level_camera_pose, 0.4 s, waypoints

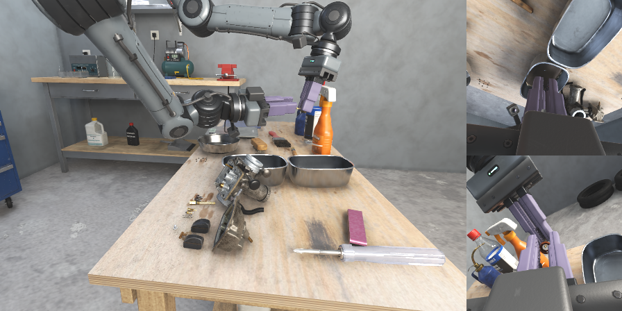R 140 85 651, 97 -2 26, 24 42 -88, 15. L 187 91 671, -28 96 -10, 31 -1 -95, 5. Base. Camera 276, 0 32 95, 100 -1 0
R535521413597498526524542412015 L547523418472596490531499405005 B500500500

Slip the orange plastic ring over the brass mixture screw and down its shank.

R537522413597498526524542412009 L547523418472596490531499405004
